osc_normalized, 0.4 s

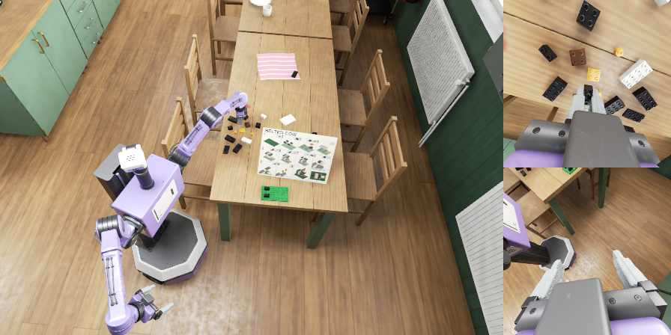R 402 -420 1082, 17 62 -77, 96 -27 0, 94. L 203 729 829, 0 1 -100, 47 -88 -1, 14. Base. Camera 786 -542 2431, -19 51 -84, 91 41 4

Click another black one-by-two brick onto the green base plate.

[0.000, 0.000, 0.000, 0.000, 0.000, 0.000, -1.00, 0.286, -0.510, 0.090, -0.003, -0.012, -0.036, 0.99, 0.000, 0.000, 0.000]
